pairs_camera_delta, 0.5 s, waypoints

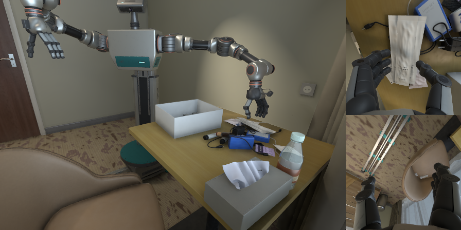R -580 -272 764, -2 94 35, 98 9 -19, 126, tips 0 -75 145, 23 74 147, 0 74 147, -23 74 147. L 434 0 903, 6 98 19, -94 12 -31, 57, tips 0 38 145, 23 -37 147, 0 -37 147, -23 -37 147. Camera 382, 2 -94 -35

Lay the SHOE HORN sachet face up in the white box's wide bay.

R: position x=+0 y=+0 z=+0 rotation rx=+0.0 ry=-0.1 rz=-0.1 | L: position x=-2 y=+39 z=+12 rotation rx=+9.0 ry=-0.6 rz=+2.1 grip=+1 thumb thumb_x=+0 thumb_y=+0 thumb_z=+0 index index_x=+0 index_y=+0 index_z=+0 middle middle_x=+0 middle_y=+0 middle_z=+0 ring ring_x=+0 ring_y=+0 ring_z=+0
